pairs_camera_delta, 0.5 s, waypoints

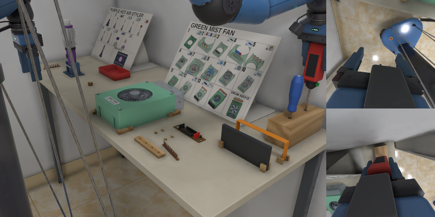R 431 -129 831, 20 81 56, 62 33 -71, 46. L -406 -111 912, 0 91 42, 61 33 -72, 94. Base. Camera 451, 0 -91 -42

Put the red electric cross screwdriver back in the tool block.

R: position x=+0 y=+39 z=+18 rotation rx=+0.0 ry=+0.2 rz=-0.3 grip=-18 | L: position x=+0 y=+0 z=+0 | base forward=+0 left=+0 turn_left=+0.0
